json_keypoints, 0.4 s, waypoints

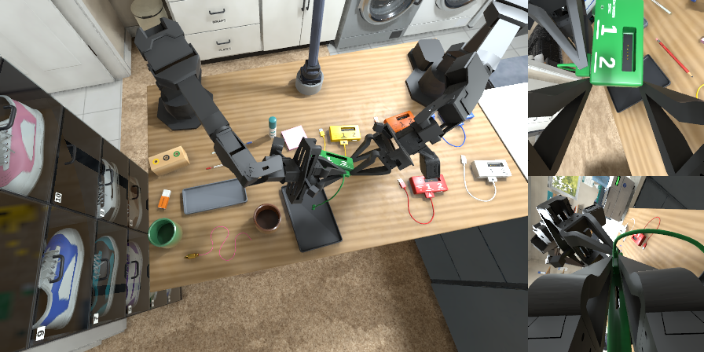R 466 -32 252, -7 95 -29, 47 -22 -86, 5. L 446 12 232, 23 -73 -65, -77 27 -57, 54. Camera 657 -199 748, -37 0 -93, 7 100 -3
{"right": {"points": [475.1, -146.9, 286.6, 460.5, -29.5, 262.7, 472.2, -35.0, 241.4]}, "left": {"points": [419.2, 99.7, 310.0, 417.7, 22.3, 211.1, 475.2, 2.3, 253.9]}}

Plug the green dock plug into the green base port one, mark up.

{"right": {"points": [499.0, -164.6, 295.7, 489.1, -47.0, 271.7, 498.7, -51.6, 254.0]}, "left": {"points": [413.1, 95.3, 308.3, 410.5, 18.2, 209.9, 464.6, -2.3, 249.6]}}
